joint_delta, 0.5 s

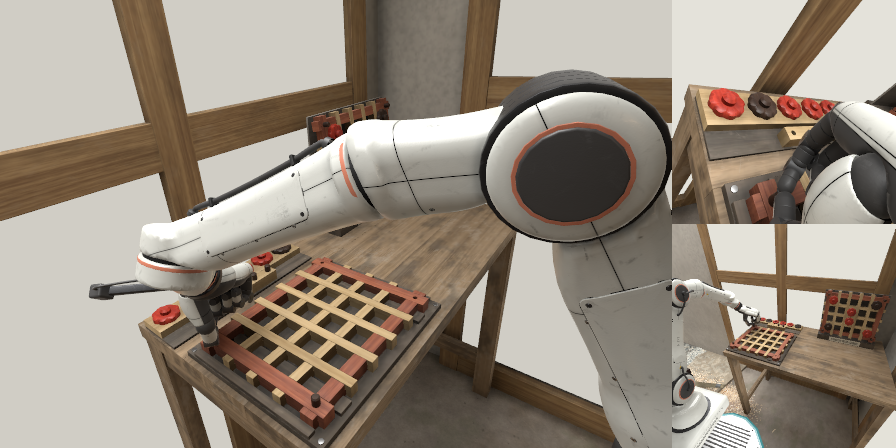R joints -10 22 95 -63 60 72, 717 0 48, 5 -4 -100, 63 -77 6, 0, tips 24 55 153, 27 74 155, 10 63 92, -14 60 82, -31 58 75. Torso joints 343. Base. Camera 213 332 524, 50 -75 -44, -84 -53 -6

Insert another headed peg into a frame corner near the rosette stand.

R500511505495489514500t503518491i504483490m500501498r500501498l500501498
